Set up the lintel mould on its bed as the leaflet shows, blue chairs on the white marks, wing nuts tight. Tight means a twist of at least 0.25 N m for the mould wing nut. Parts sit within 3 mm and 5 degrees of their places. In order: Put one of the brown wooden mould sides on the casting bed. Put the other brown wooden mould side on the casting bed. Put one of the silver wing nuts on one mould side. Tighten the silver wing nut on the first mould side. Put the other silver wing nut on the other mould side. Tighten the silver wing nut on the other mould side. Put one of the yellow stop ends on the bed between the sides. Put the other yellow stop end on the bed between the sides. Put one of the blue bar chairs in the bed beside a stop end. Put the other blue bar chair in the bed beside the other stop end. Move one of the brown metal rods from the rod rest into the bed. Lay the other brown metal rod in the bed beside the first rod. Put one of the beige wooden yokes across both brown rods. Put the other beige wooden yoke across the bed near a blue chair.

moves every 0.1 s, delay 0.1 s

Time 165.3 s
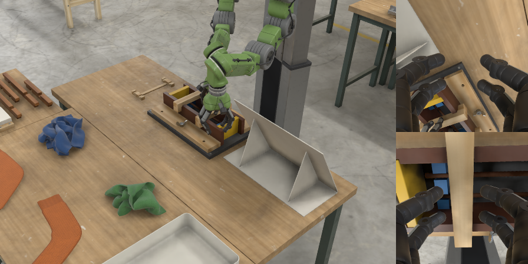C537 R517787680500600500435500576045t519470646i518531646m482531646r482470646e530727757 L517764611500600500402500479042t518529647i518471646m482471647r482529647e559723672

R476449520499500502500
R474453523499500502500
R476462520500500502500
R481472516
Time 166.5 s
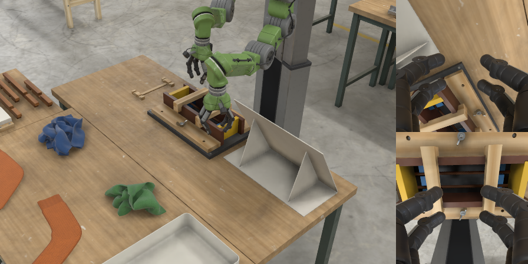C537 R503759691496600497435500576045t519470646i518531646m482531646r482469646e528717764 L517764611500600500402500479042t518529647i518471646m482471647r482529647e559723672

hold
hold
hold
hold
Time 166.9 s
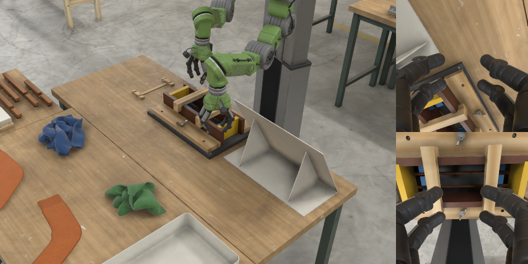C537 R503759691496600497435500576045t519470646i518531646m482531646r482469646e528717764 L517764611500600500402500479042t518529647i518471646m482471647r482529647e559723672

done
